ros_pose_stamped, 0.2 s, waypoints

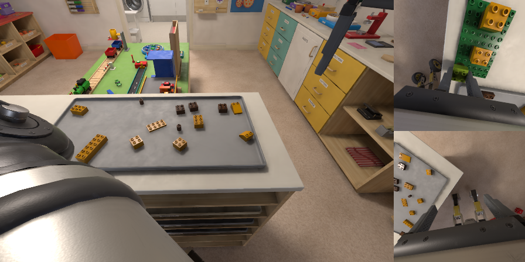R 404 8 317, 0 0 -100, 0 -100 0, 110. L -64 619 43, -1 0 -100, 77 64 0, 30. Base. Head 40 46. Camera 102 52 429, 53 45 -72, 64 -76 0
right_pose: {position: {x: 0.4035, y: 0.0081, z: 0.3171}, orientation: {x: 1.000, y: 0.000, z: 0.000, w: 0.000}}
right_gripper: {position: 0.1100}
left_pose: {position: {x: -0.0643, y: 0.6186, z: 0.0428}, orientation: {x: -0.426, y: -0.905, z: 0.000, w: 0.004}}
left_gripper: {position: 0.0304}
base: {forward: 0.0000, left: 0.0000, turn_left: 0.000}
head: {pan: 0.701, tilt: 0.800}

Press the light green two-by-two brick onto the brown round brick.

right_pose: {position: {x: 0.4035, y: 0.0082, z: 0.3169}, orientation: {x: 1.000, y: 0.000, z: 0.000, w: 0.000}}
left_pose: {position: {x: -0.0637, y: 0.6178, z: 0.0428}, orientation: {x: -0.426, y: -0.905, z: 0.000, w: 0.004}}
left_gripper: {position: 0.0444}
head: {pan: 0.698, tilt: 0.800}
